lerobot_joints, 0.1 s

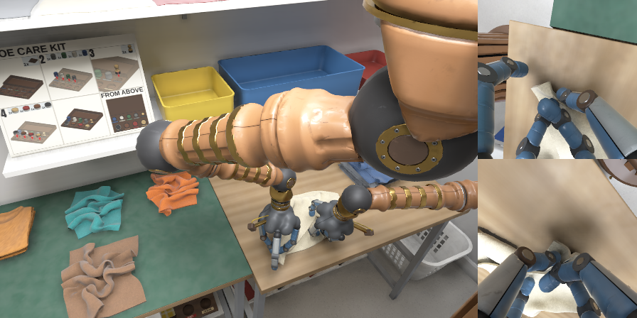R joints 65 28 -133 107 1 -81 -18, 435 -11 20, 34 0 -94, -1 100 0, 1, tips 0 -6 175, -21 0 142, 0 15 177, -72 0 179. L joints 40 66 -134 102 64 -63 -45, 420 172 22, -20 7 -98, 52 85 -5, 1, tips 0 12 182, 72 0 179, 0 -9 176, 21 0 143. Torso joints 574. Base. Camera -108 506 920, 73 -27 -64, -34 -94 1
{"right_j1.pos": 65.0, "right_j2.pos": 27.8, "right_j3.pos": -132.9, "right_j4.pos": 107.2, "right_j5.pos": 1.0, "right_j6.pos": -81.0, "right_j7.pos": -18.0, "right_grip.pos": 1, "right_thumb_x.pos": 0.0, "right_thumb_y.pos": -5.8, "right_thumb_z.pos": 175.2, "right_index_x.pos": -20.8, "right_index_y.pos": 0.0, "right_index_z.pos": 141.6, "right_middle_x.pos": -0.1, "right_middle_y.pos": 15.3, "right_middle_z.pos": 177.4, "right_ring_x.pos": -71.9, "right_ring_y.pos": 0.2, "right_ring_z.pos": 179.0, "left_j1.pos": 40.5, "left_j2.pos": 66.5, "left_j3.pos": -134.5, "left_j4.pos": 101.9, "left_j5.pos": 63.8, "left_j6.pos": -62.9, "left_j7.pos": -45.0, "left_grip.pos": 0, "left_thumb_x.pos": 0.0, "left_thumb_y.pos": 11.9, "left_thumb_z.pos": 181.6, "left_index_x.pos": 71.8, "left_index_y.pos": 0.0, "left_index_z.pos": 179.0, "left_middle_x.pos": 0.3, "left_middle_y.pos": -8.6, "left_middle_z.pos": 175.7, "left_ring_x.pos": 20.5, "left_ring_y.pos": 0.1, "left_ring_z.pos": 142.6, "t1.pos": 574.0, "forward.pos": 0.0, "left.pos": 0.0, "turn_left.pos": 0.0}

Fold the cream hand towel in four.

{"right_j1.pos": 64.9, "right_j2.pos": 28.1, "right_j3.pos": -132.5, "right_j4.pos": 108.4, "right_j5.pos": 1.3, "right_j6.pos": -82.2, "right_j7.pos": -18.2, "right_grip.pos": 0, "right_thumb_x.pos": 0.0, "right_thumb_y.pos": 4.7, "right_thumb_z.pos": 168.5, "right_index_x.pos": -20.3, "right_index_y.pos": 0.0, "right_index_z.pos": 142.3, "right_middle_x.pos": -0.3, "right_middle_y.pos": 2.3, "right_middle_z.pos": 170.5, "right_ring_x.pos": -71.9, "right_ring_y.pos": 0.2, "right_ring_z.pos": 179.0, "left_j1.pos": 40.8, "left_j2.pos": 67.0, "left_j3.pos": -134.3, "left_j4.pos": 103.0, "left_j5.pos": 64.2, "left_j6.pos": -63.2, "left_j7.pos": -44.9, "left_grip.pos": 0, "left_thumb_x.pos": 0.0, "left_thumb_y.pos": -2.6, "left_thumb_z.pos": 174.0, "left_index_x.pos": 71.6, "left_index_y.pos": 0.0, "left_index_z.pos": 179.0, "left_middle_x.pos": 0.4, "left_middle_y.pos": 3.4, "left_middle_z.pos": 168.6, "left_ring_x.pos": 20.6, "left_ring_y.pos": 0.1, "left_ring_z.pos": 142.6, "t1.pos": 573.8, "forward.pos": 0.1, "left.pos": 0.0, "turn_left.pos": 0.0}
